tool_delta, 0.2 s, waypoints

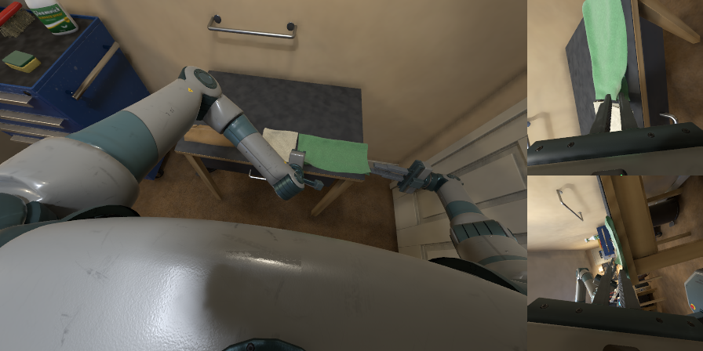R 439 686 341, -96 2 29, -10 91 -41, 16. L 145 679 388, 29 64 72, -10 76 -64, 16. Base. Camera 1472, 0 91 41, 100 0 0

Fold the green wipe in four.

R501500471500500500503 L498508481500500500500 B500500500
